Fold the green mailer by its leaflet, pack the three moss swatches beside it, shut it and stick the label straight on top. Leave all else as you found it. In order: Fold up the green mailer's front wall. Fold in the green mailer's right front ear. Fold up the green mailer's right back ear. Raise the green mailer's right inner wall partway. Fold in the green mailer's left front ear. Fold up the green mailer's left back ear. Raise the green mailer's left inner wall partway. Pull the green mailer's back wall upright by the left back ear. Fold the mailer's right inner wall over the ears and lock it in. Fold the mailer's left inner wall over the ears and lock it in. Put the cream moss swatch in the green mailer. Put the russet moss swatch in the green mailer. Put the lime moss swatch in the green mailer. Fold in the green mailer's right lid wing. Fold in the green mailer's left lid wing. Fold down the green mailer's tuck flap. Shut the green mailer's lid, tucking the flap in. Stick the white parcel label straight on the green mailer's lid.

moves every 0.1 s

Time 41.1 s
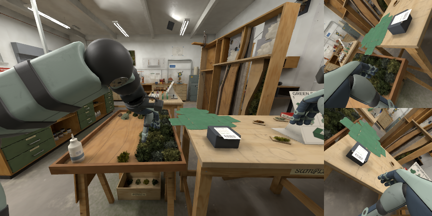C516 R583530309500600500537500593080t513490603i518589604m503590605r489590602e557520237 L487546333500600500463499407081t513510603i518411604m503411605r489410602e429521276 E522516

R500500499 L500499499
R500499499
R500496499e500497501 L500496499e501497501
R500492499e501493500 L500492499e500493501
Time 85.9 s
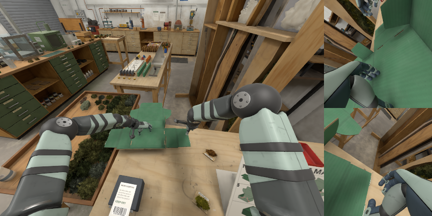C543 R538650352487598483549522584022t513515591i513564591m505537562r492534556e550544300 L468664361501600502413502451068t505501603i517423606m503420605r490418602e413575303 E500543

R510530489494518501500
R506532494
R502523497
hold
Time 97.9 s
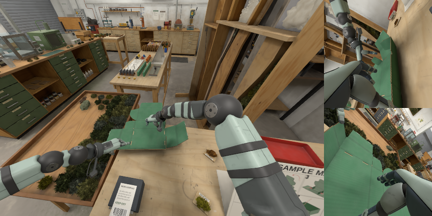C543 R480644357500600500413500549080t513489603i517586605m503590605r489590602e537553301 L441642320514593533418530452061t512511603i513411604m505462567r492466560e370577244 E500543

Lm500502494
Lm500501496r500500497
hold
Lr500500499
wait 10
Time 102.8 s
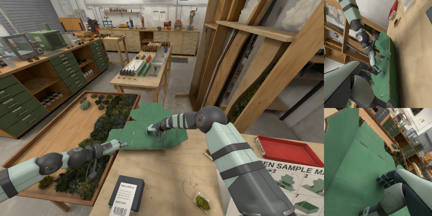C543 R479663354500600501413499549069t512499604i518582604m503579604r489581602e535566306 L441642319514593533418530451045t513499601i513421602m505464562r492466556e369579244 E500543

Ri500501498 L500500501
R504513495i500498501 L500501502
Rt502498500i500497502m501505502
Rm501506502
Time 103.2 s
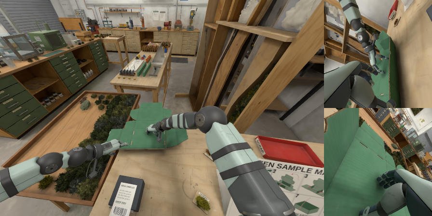C543 R479663354500600501413499549069t512499605i518582605m503578605r489581602e535566306 L440642320514593533418530451045t513499601i513421602m505464562r492466556e369578244 E500543

hold
Rt502497500
Rm500507501 L501504503
L501513511
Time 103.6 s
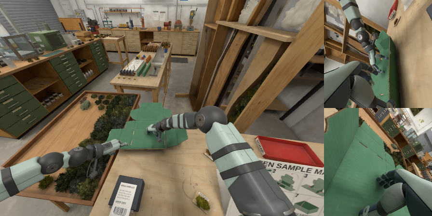C543 R479663354499600502413499549068t512499605i518581605m503579605r489581602e535566306 L441643321514593533418530451045t513499601i513421602m505464562r492466556e370578245 E500543

Rm500508501 L501521517499501500500
Rt502496499 L501524519
Rm500509501 L500518522
Rt502496499 L499505526
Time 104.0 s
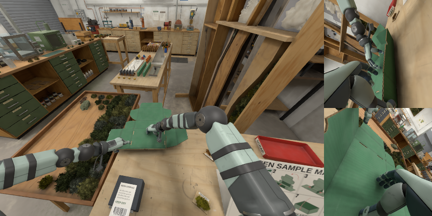C543 R479663354499600502413499549068t512499605i518581605m504579605r489581602e535566306 L441652329515594532418530451045t513499601i513421602m505464562r492466556e373572260 E500543

Rt502495499m500510500 L503493531
L510487534t498500500
Rm500510500 L521487532
Rm500510500 L530489526e518494529
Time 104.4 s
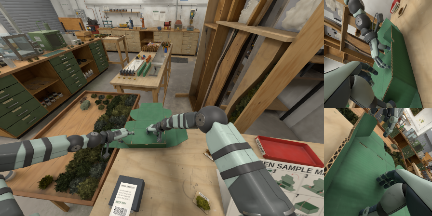C543 R479663354499600502413499549069t512498604i518581605m504580605r489581602e535566305 L446648342515594532418530451046t512501601i513421602m505464562r492466556e380568272 E500543

L536493516t498499500
L540498506
Rt502495499 L539503496t500498500
L535508486
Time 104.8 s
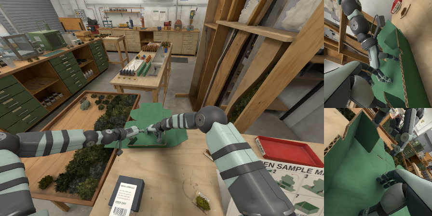C543 R479663354499600501413499549071t512498604i518581605m504584605r489581602e535566305 L462648343515594532418530451045t510500601i513421602m505464562r492466556e387567282 E500543

Rm500506500 L527511480
Rm499504501 L519512479500500501500
Rm499503501 L511509484t502499500
Rt503495500m499502501 L505504491
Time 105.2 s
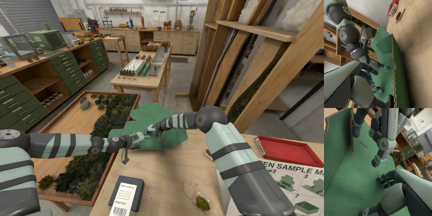C543 R479663354499600501413499549072t512498604i518581605m503585605r489581602e534566305 L469651335514594532418529451044t511499601i513421602m505464562r492466556e390570285 E500543

Rt503495500m500501501 Lt502500500
L500500500
Rm500500501
Rt502497500i500499500m500502501 Lt500501500
Rt500506501i500496501m500498501 L500499501
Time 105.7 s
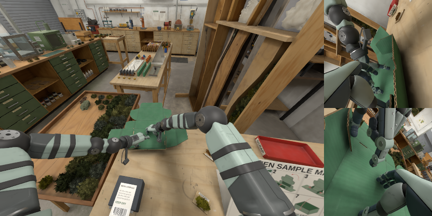C543 R479663354499600502413498549073t513496605i518581605m503584605r489581602e535566305 L469652335514594532418529451044t512499601i513421602m505464562r492466556e390570285 E500543

Rt500513501i500493501m500496500 L491488511
Rt501520501i499490501m500494501 L481476521
Rt501522501i499489501m500492501 L477472523t501500500
Rt501521501i500490501m500493501 L479477518t501501500e491491487
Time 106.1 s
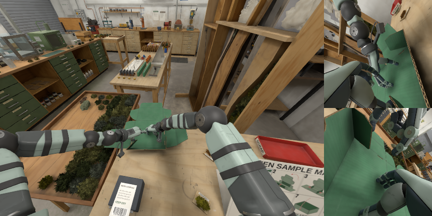C543 R479663354499600501413499549069t512499605i517578606m503584605r489581602e534566305 L462644342514594532418529451045t512499601i513421602m505464562r492466556e387565282 E500543

Rt501518500 L480483517
Rt501515500i500494500 L479488520t501499498i500501498
Rt501511500i500496500m500497500 L476495525497497499500t500495494i500505494
Rt500506500i500499500 L473502531493493498500t500492491i500508490
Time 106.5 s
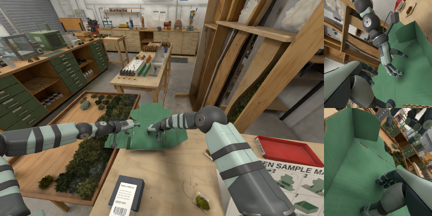C543 R479663354500600501413500549060t513505605i517575606m503581605r489581602e534566306 L453639350514594531419529450042t513498599i513424600m505464562r492466556e385563279 E500543

Rt500502500i500501500 L471508535490491497500t500490492i500509491
Rt500499500i500503500 L471512537490492498500t501490495i501509495
Rt500498500m500499500 L471516537490492498500t500495500i500504499m500500499r500500499
Rt500497500i500504500 L472519537491492498500t500498499i500501500m500499500r500500499
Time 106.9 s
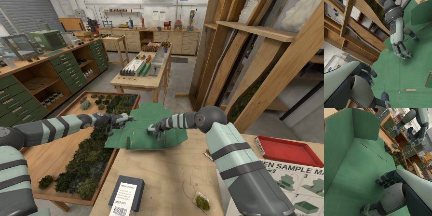C543 R479663354500600501413499549059t513505605i517574606m503580605r489581602e534566306 L440643365515597519426523436025t513487591i513435592m505464562r492466556e391566286 E500543

Rt500496500m501500500 L475525535497494496500t500498499i500502500m500499500r500499500
Ri501505500 L478531532503497495500t500492497i501509497m500500499r500500499
Rt500495499m500501500 L481535528506499495500t500501500i500501500m500501500r500500501
Ri500505499 L484534526507500495500t500501500i500501500
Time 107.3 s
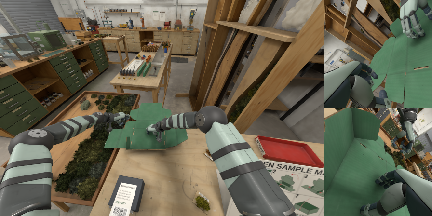C543 R479663354499600501413499549060t513504605i517574607m504580605r489581602e535566305 L431655378521596519431528433018t513482590i514440590m505463562r492466555e398581293 E500543

L489527519506500496500i499497501m500500501
Ri500506499 L494514509
Rt499495500
hold
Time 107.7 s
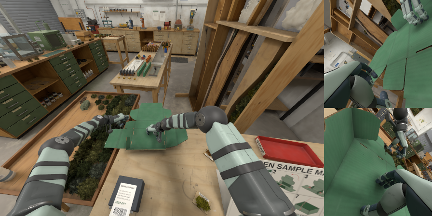C543 R479663354499600501413499549062t513504605i517578606m503580605r489581602e535566305 L428663383525594524433534434022t513485590i514437591m505463563r492466556e403593295 E500543

hold
L500509501
L500517501
L504516500
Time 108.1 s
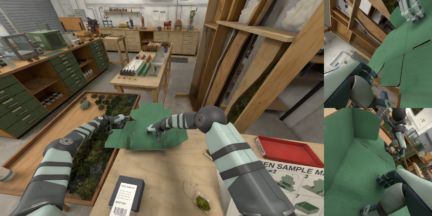C543 R479663354500600501413500549064t513503605i517580605m503579605r489581602e534566305 L428666383524594524433534434022t513485590i513437591m505463563r492466556e406597295 E500543

L508508500
L515502500
L519499500
L515494500
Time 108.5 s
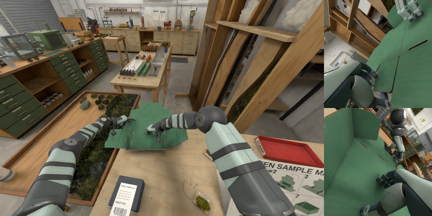C543 R479663354500600501413500549064t513503605i517580605m503579605r489581602e534566305 L433668384524594524433534434023t513485590i513437591m505463563r492466556e408598296 E500543

L509489500499500501500
L504484500494500505500
L505481500490500509500t501499500
L513476501493500508500e502470506
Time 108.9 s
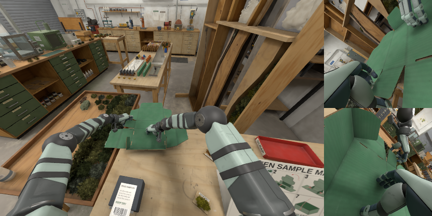C543 R479663354500600501413500549064t513503605i517580605m503579605r489581602e535566305 L436663383518597517431525432023t513485590i513437591m505463563r492466556e407589298 E500543

L522474501
L531476500499500501500t500499500
L537483500
L540493501
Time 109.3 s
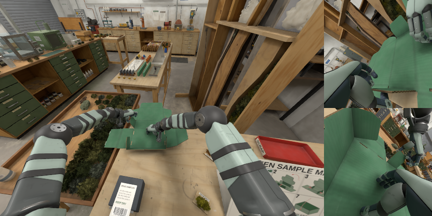C543 R479663354500600501413500549064t513503605i517580605m503579605r489581602e535566305 L446654384515598515430521432022t514485591i513437591m505463563r492466556e408579299 E500543

L539503501
L535512501
L529519500
L521522500
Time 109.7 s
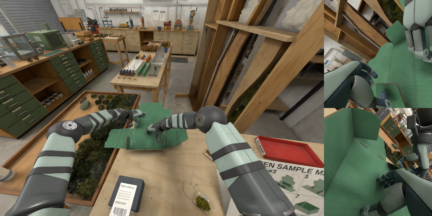C543 R479663354500600500413500549064t513503605i517580605m503579605r489581602e534566305 L460657384514598514430520432022t513485591i513437591m505463563r492466556e415581302 E500543

L514521500t501499499
L507513500
Lt501499500
hold
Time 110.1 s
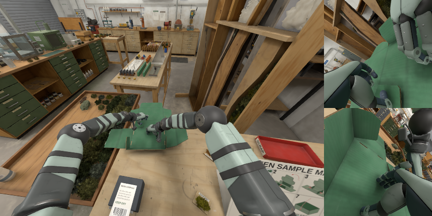C543 R479663353500600500413500549064t513503605i517580605m503579605r489581602e534566305 L464663384515598514430521431021t514484590i513437591m505463563r492466556e418585303 E500543

hold
L494485500
L487471500
L481468500
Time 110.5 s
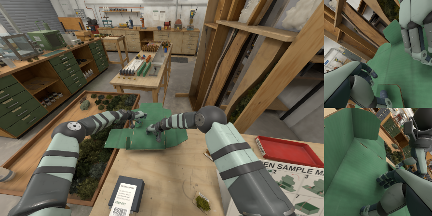C543 R479663353500600500413500549064t513503605i517580605m503579605r489581602e534566305 L461657384515598515430521432021t514484590i513437591m505463563r492466556e415580302 E500543

L481475498t499501500
L479478497
L477480495499499500500e482488490
L473484491497491501500e478487487
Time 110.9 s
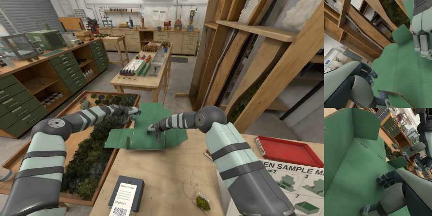C543 R479663353500600500413500549064t513503605i517580605m503579605r489581602e534566305 L451647383514598514431520431022t513484590i513437591m505463563r492466556e408573299 E500543

L470487486495483502500
L467488483494479503500
L465490480493479503500
L464491480493479504500
